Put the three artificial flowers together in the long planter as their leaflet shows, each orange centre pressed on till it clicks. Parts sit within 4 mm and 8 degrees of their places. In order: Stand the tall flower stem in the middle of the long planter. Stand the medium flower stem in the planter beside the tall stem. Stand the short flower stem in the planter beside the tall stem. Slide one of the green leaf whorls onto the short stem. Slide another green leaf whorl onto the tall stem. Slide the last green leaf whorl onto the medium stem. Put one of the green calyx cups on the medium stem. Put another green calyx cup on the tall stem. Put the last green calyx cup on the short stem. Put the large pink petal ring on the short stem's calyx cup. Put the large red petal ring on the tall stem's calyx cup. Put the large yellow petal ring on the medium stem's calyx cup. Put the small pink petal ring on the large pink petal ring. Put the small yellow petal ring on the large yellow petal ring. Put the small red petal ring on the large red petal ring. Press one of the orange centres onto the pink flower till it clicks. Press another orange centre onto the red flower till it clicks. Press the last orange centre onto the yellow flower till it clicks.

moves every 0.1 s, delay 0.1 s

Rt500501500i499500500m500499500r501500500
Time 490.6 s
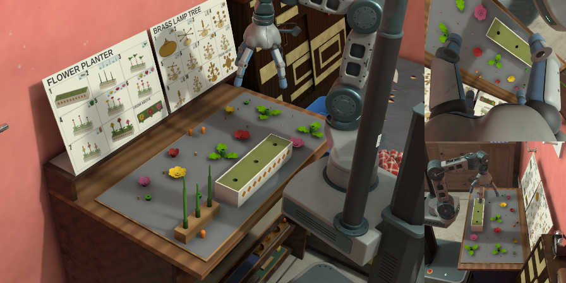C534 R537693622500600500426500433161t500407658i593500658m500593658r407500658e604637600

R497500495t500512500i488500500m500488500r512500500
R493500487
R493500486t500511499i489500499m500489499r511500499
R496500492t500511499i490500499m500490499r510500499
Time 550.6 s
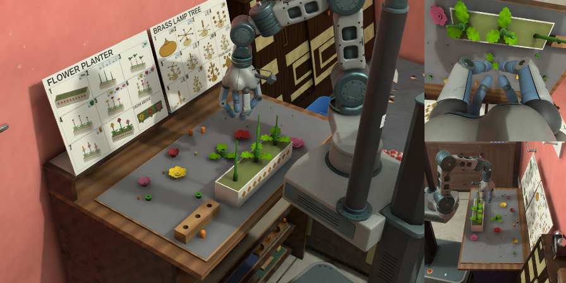C534 R522722610501600500404500473026t500478658i522500657m500522657r477500658e586626603

R484549517501497501500
R484548517501497501500e465520510
R485547517501497501500
R488542514
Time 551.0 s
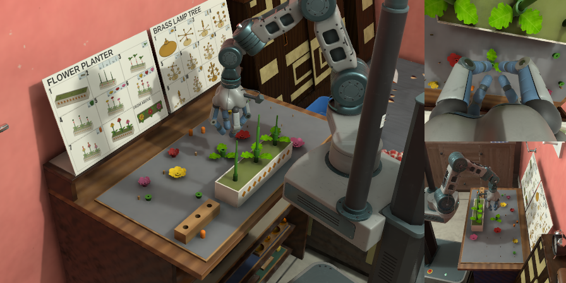C534 R515743617501600500405501469026t500478658i522500657m500523657r477500658e569632607

R491533510500499501500
R495522505500499501500
R498510502
hold
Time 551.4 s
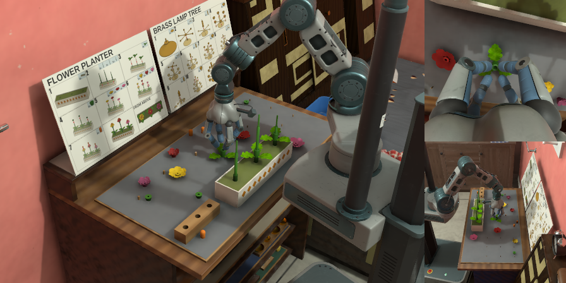C534 R511757622501600499406500467026t500478658i522500657m500522657r477500658e559640611

hold
R501506499
R501512499
R500514499
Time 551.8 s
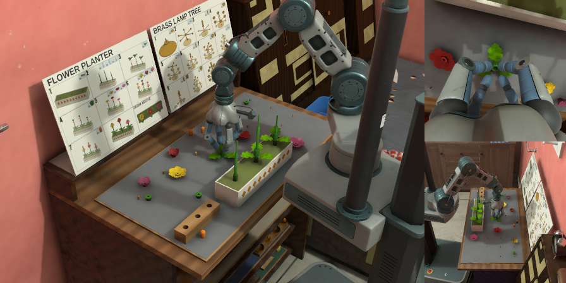C534 R511759622500600500406500467026t500478658i522500657m500522657r477500658e558641611

R500512500
R500507500
R501503500
hold
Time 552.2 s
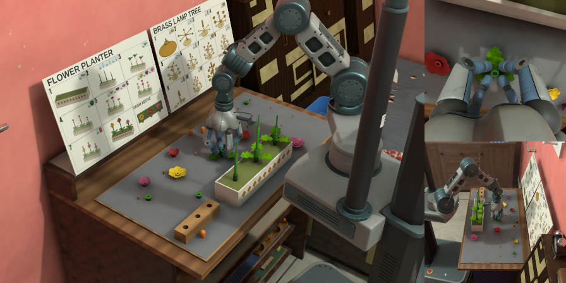C534 R511764621500600500406500467025t500478658i522500657m500522657r478500658e556643612

Rr499500500
Rm500501501
hold
Rt500501500r500500501
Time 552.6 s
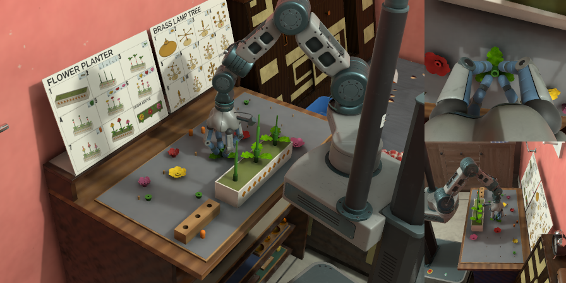C534 R511764621500600500406500467025t500478658i522500657m500522657r478500657e556643612

Rt500505500i496500501m500496501r504500501
Ri496500500r504500500
Rt500505500i495500500m500496500r505500500
Rt500502500r502500500
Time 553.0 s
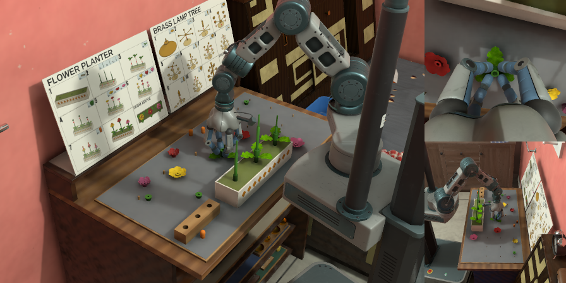C534 R511764621500600500406500467019t500482658i520500658m500519658r481500658e556643612

Rt500503499i495500498m500496498r505500498
Rt500505497i492500496m500491496r509500496
R500495499r509500495
R500486499t500503498i495500497m500494497r507500496
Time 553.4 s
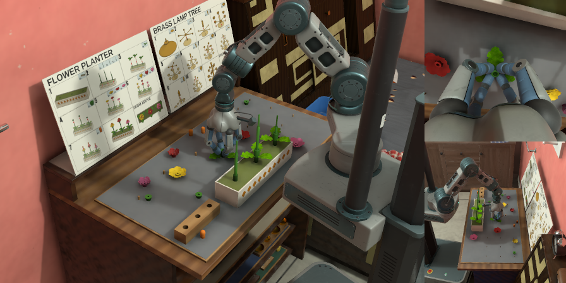C534 R511764621500600500406500467014t500484657i516500657m500517657r484500657e556643612

R500473496t500503498
R501462492500501500500
R502455487500503500500t500504498i494500497m500494497
R503453482500504499500
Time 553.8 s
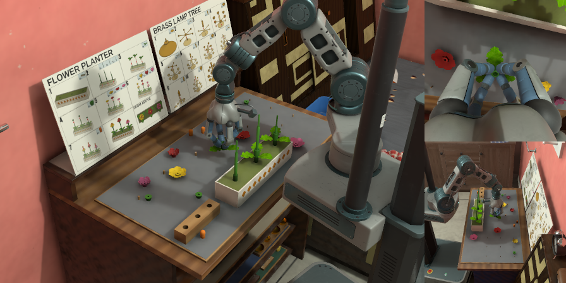C534 R511753620500600500405500468013t500484656i516500656m500516657r484500657e562637610

R504455476500504499500m500493497r507500497
R505459470500503499500
R505461466500503499500
R506461465500504499500
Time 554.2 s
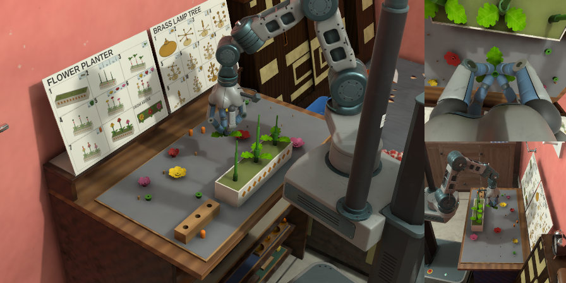C534 R513734610500600500404500473013t500484656i516500656m500516657r484500657e573629604

R506461464499504500500
R506462464499503500500
R506468462499503499500
R506475459500504499500
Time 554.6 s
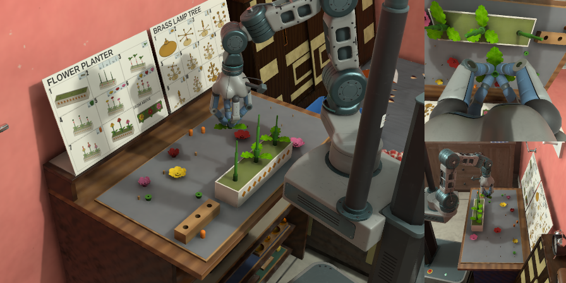C534 R515718595499600500402499478013t500484656i516500656m500516657r484500657e582625600

R506483458500503499500
R507489458499503499500
R505497466
R504504478500501500500
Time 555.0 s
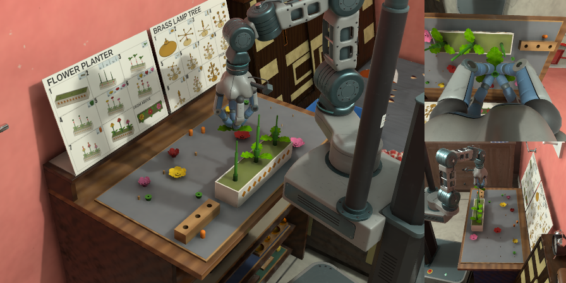C534 R518710577500600500401500483013t500484656i516500656m500516657r484500657e584624598

R502506489500501500500
R501503496
R500501499
hold
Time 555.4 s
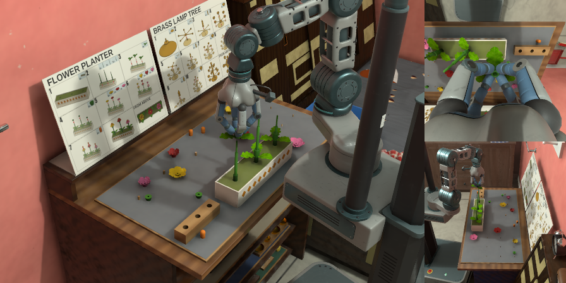C534 R519711571500600501401500485013t500484656i516500656m500516657r484500657e583624597

hold
R500502500
R501505500500502500500
R501509500r508499496
R500512501
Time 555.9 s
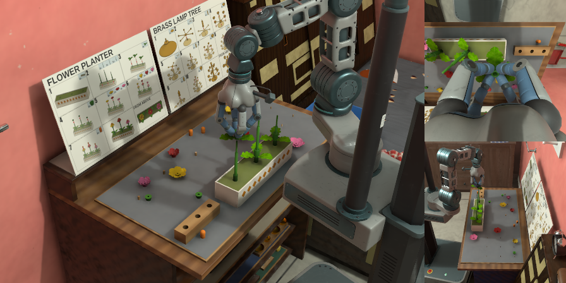C534 R519712571500600500401500485013t500484656i516500656m500516657r484500657e582624597

R500515501
R500518500
R500518500
R500517500e496504496
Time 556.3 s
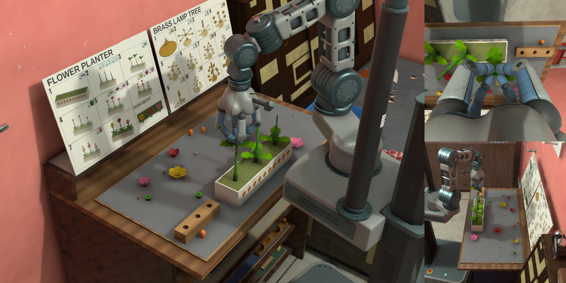C534 R519719571500600500401500486013t500484656i516500656m500516657r484500657e580625596

R501514500
R501510500
R499506500
R500503500
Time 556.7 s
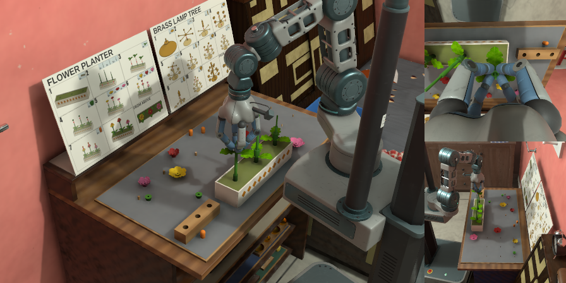C534 R519725571500600500401500486013t500484656i516500656m500516656r484500656e578626595

hold
hold
hold
R500499500
R500496500
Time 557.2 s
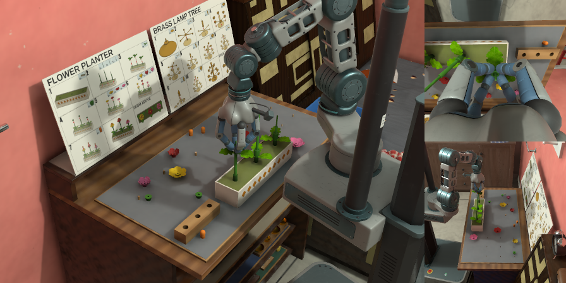C534 R519725571500600500401500486013t500484656i516500656m500516656r484500656e578626595

hold
R500498500i495499498m500493496r508499497
hold
hold
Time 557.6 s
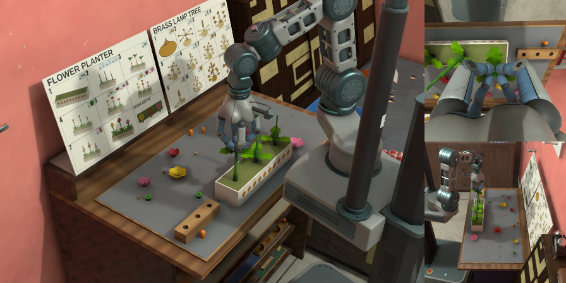C534 R519724571500600500401500486013t500484656i516500656m500516657r484500657e579626595

R500500500500501500500
R500501500500502500500t500503499i494499498r508499496
R500503501
R500506501i494499498r508499496
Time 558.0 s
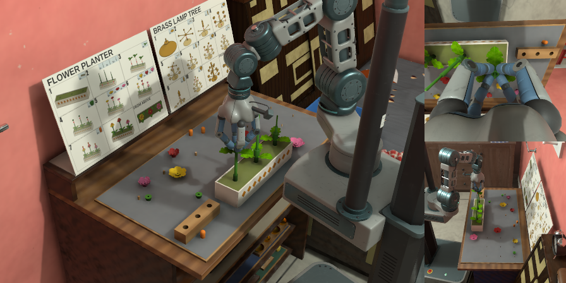C534 R519724571500600500401500488013t500484656i516500656m500516656r484500657e579626595

Ri494499497r508499496
Ri494499497r508499496
Ri494499497r508499496
Ri494499497r508499496
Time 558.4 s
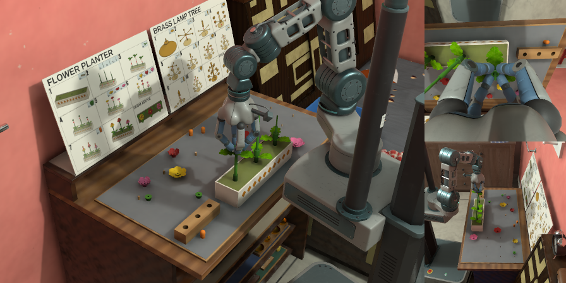C534 R519725571500600500401500488013t500484657i516500657m500516656r484500657e578626595

R500501500t500504498i494499497m500493497r508499496
R500507500i494499497r508499496
R500515500i494499497r508499496
R500521500i494499497r508499496
R501525500i494499497r508499496
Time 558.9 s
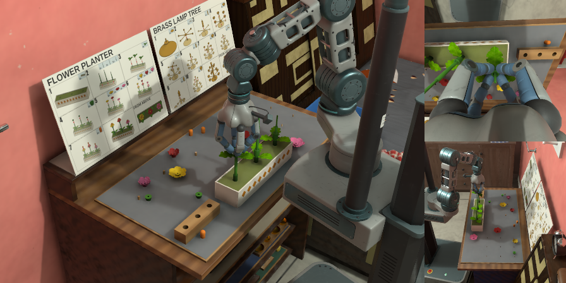C534 R519728571500600500401500488013t500484657i516500656m500516656r484500657e576626594

R501526500i494499497r508499496
R500525500i494499497r508499495
R500522500i494499497r508499495
R500518500i494499497r508499496
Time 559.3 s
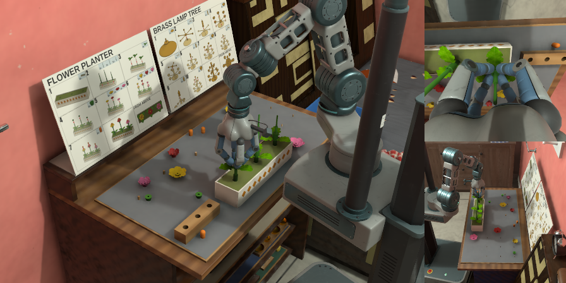C534 R519739571500600500401500488013t500484657i516500656m500516656r484500657e571628592

R500510500i494499497r508499496
Ri494498497r508499496
Ri494498497r508499496
Ri494498497r508498496
Rt500503499i496499498m500495497r506499497
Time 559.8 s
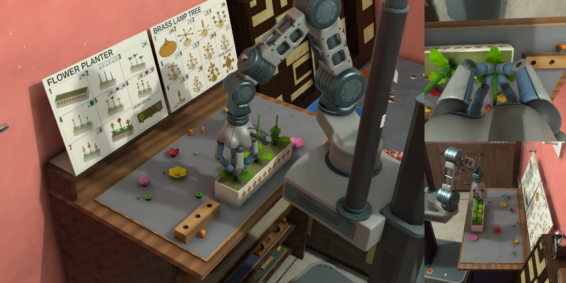C534 R519744571500600500401500488013t500484656i516500656m500516656r484500656e568630591

Rt500501499i499500499m500498499r502500499
R500499500t500499500i501500500m500501500r499500500
R500498500t500497500i503500500m500503500r497500500
R500496500t500495500i505500500m500505500r495500500
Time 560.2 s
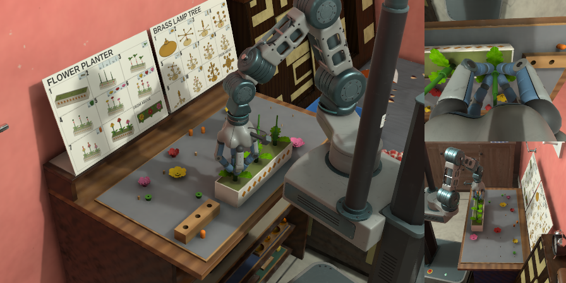C534 R519744571500600500401500488015t500483657i517500657m500517657r483500657e568630591

R500489500t500493500i507500500m500507500r493500500
R500479500t500495501i505500501m500506501r494500501
R500466500500504500500t500497501
R500456500500507500500i502500501
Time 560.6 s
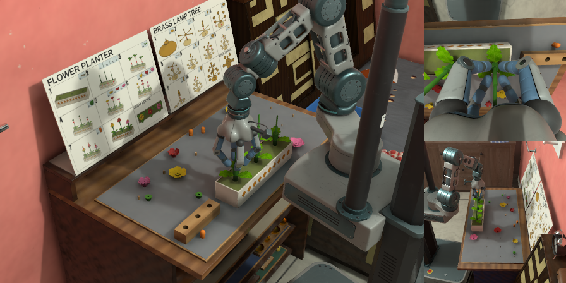C534 R519737571500600500401500488028t500476657i523500657m500524657r477500657e571628592

R500451500500511500500
R499452500500514499500
R495463500500513499500
R488476499500510499500
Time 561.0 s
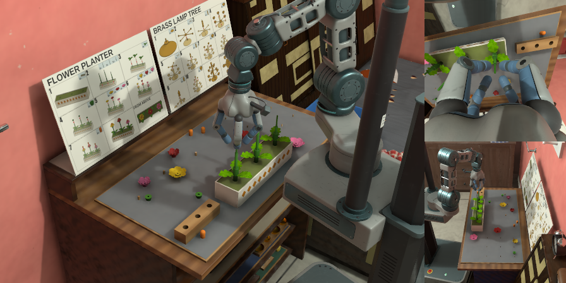C534 R519717571499600500400499505030t500476658i524500657m500525657r476500657e580625596

R476491498500510499500
R467503498500511500500
R467517497500512500500
R472528498500513500500
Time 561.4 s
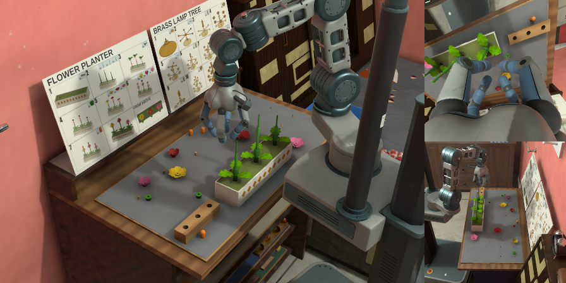C534 R508715570500600500402500521030t500476658i524500658m500525657r476500657e574626594

R475539498500515500500e469514490
R477546498500516501500e468518490
R479550498500517501500e467519490
R480551499500517501500e467520490
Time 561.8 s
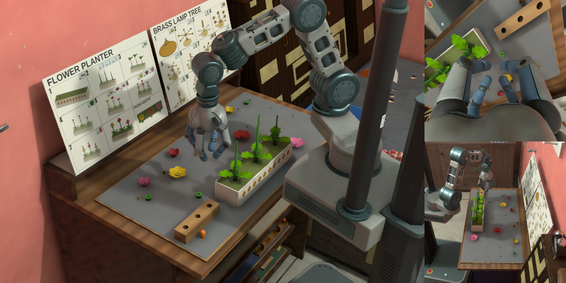C534 R497732570501600500409501542030t500476658i524500658m500525657r476500657e559632590

R486551499500516501500e470520491
R493548499500515501500
R499538500500512502500
R500527500500507502500
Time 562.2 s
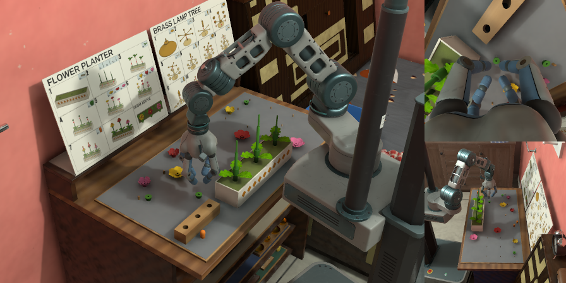C534 R492753569501600500422501562030t500476658i524500658m500525657r476500657e545641586

R501514500500503501500
R501505500
hold
hold
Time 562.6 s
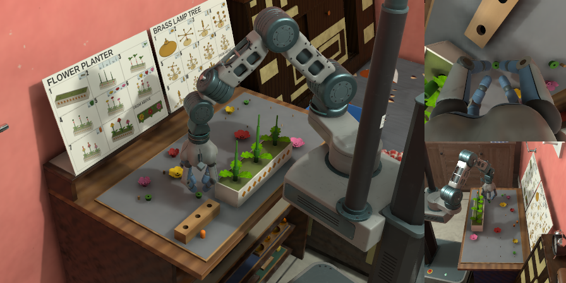C534 R492758569500600500424500565030t500476658i524500658m500525657r476500657e542643585

R499506500
R499512499
R499515499
R499515500
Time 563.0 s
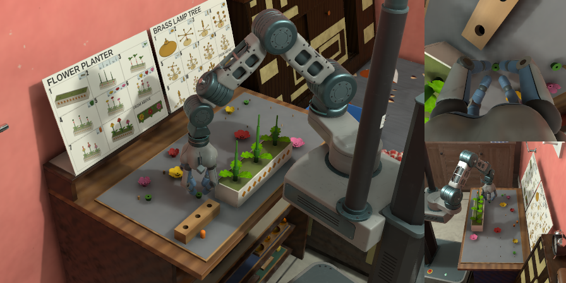C534 R492761569500600500424500565030t500476658i524500658m500525657r476500657e541645585

R499515500
R500514500
R501508500e499506500
Re501504502
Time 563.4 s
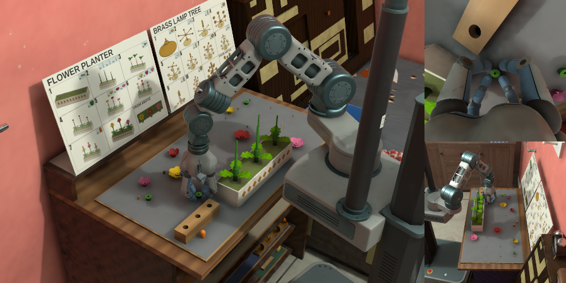C534 R492767569500600500424500565030t500476657i524500657m500525657r476500657e538648584

Rt500499500
R500502500
hold
R500500500
R500498500
